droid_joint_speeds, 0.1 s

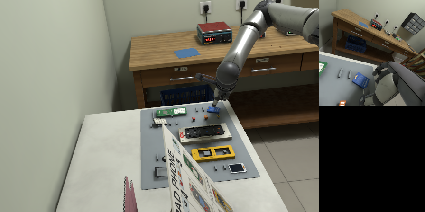R joints 128 86 26 127 58 102 2, 315 -389 865, 25 -17 -95, -66 -75 -4, 23, tips 14 14 91, 14 64 91, 5 37 62, -9 34 55. Torso joints 779. Base. Camera 696 491 1418, -16 -85 -50, -97 24 -9

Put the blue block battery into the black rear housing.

[-0.05, 0.04, -0.10, -0.04, -0.24, -0.12, -0.11, 0.71, 0.000, 0.000, 0.000, 0.000, 0.000, 0.000, 0.000, 0.000, 0.000, 0.000, 0.000, 0.000, 0.000, 0.000, 0.000, 0.00]
